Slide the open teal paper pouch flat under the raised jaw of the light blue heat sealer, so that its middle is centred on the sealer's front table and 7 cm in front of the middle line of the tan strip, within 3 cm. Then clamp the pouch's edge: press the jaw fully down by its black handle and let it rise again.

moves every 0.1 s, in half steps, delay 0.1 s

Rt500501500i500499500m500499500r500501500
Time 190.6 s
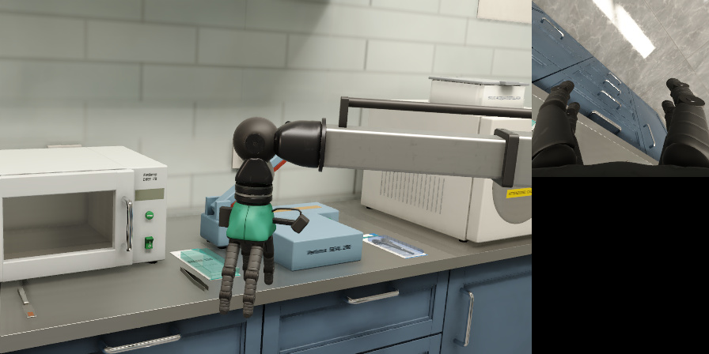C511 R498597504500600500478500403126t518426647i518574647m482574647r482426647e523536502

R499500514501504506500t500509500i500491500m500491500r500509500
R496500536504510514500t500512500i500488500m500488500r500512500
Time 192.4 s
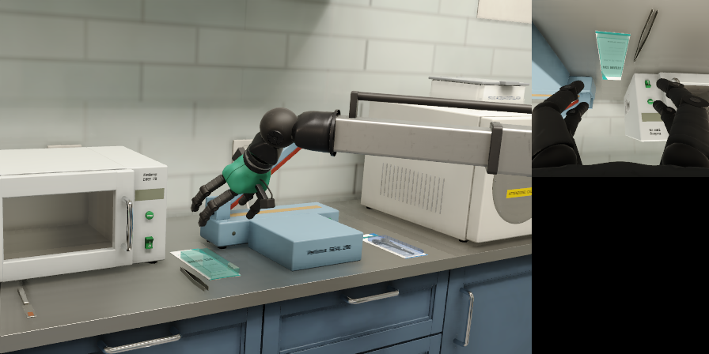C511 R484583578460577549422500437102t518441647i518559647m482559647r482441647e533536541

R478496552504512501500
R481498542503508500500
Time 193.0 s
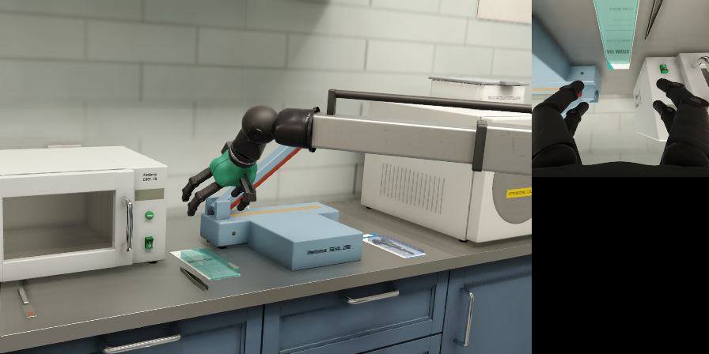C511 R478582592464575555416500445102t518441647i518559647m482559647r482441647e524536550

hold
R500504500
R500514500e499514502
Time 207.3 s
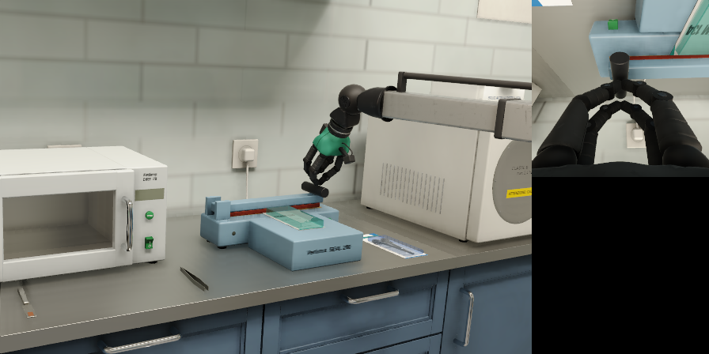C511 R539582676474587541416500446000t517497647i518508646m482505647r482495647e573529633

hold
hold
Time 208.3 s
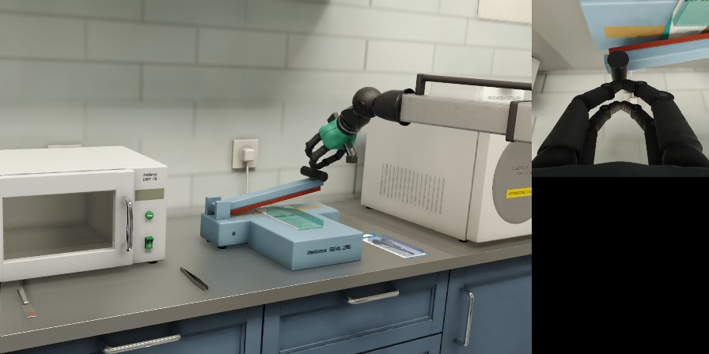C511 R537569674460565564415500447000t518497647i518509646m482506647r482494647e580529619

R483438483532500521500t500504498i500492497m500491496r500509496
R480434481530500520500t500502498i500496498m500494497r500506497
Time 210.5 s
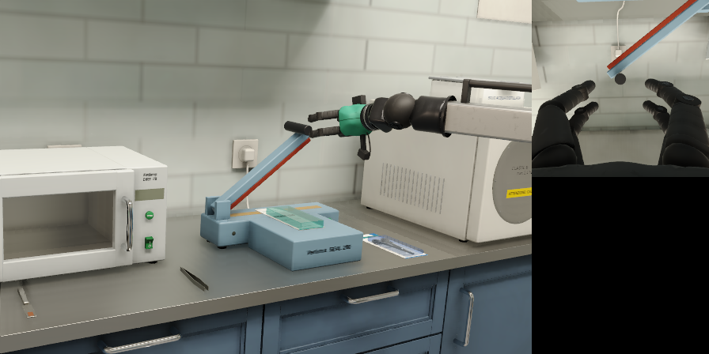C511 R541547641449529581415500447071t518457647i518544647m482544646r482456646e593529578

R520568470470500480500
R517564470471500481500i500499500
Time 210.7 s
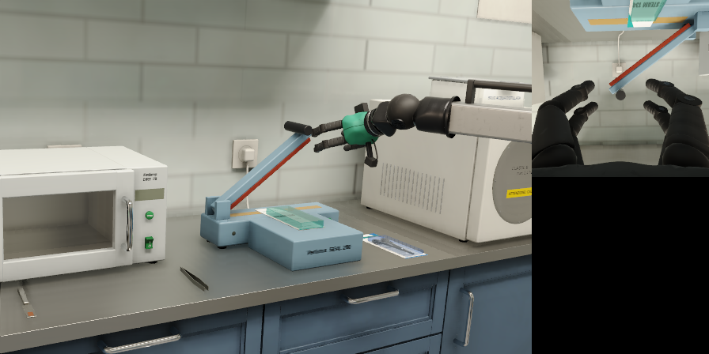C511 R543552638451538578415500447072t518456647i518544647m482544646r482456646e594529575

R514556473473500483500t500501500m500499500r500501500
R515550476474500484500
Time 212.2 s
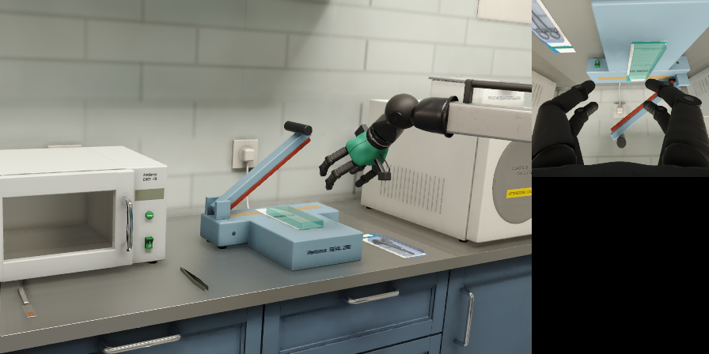C511 R549572627462571560415500447071t518457647i518543647m482544646r482456646e593529577

done
